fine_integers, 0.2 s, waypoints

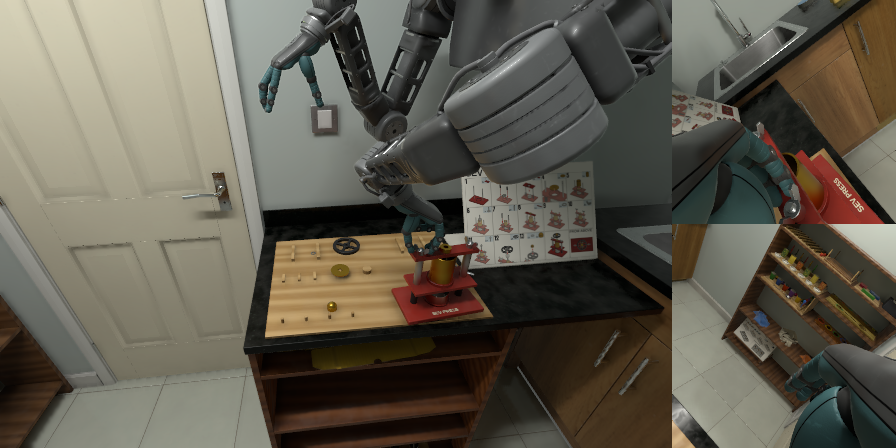R 412 -206 1342, 0 0 -100, 100 0 0, 96, tips 15 -12 123, 21 106 124, 4 106 125, -13 107 122. L 199 26 1050, 0 0 -100, 96 -29 0, 26, tips 15 -27 124, 24 -68 125, 6 -68 125, -10 -41 64. Base. Camera 576 505 1465, -29 -81 -51, -94 35 -2
41161,-20552,134191,-22207,-22210,11,9600,1494,-1204,12306,2111,10565,12424,395,10633,12532,-1255,10668,12163,19927,2593,105011,-25205,-18706,-30,2578,1543,-2717,12446,2364,-6817,12546,591,-6774,12540,-986,-4085,6369,0,0,0

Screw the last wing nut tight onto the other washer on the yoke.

41154,-20559,134194,-22203,-22215,16,9600,1492,-1200,12307,2112,10562,12425,393,10631,12533,-1256,10666,12164,19849,2461,105109,-25209,-18704,-38,2423,1501,-2748,12452,2359,-6596,12500,590,-6628,12538,-990,-4073,6536,-1,-1,0
